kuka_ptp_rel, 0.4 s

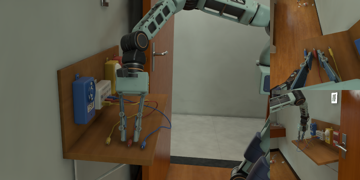R joints -4 69 55 84 -43 39 -40, 464 456 30, -8 41 -91, 98 20 0, 23. Torso joints 404. Camera 204 1205 368, 30 -92 -25, -95 -31 0

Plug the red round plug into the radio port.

PTP_REL {A1 -0.43, A2 0.94, A3 -0.66, A4 -0.48, A5 -0.31, A6 -0.61, A7 -0.21}
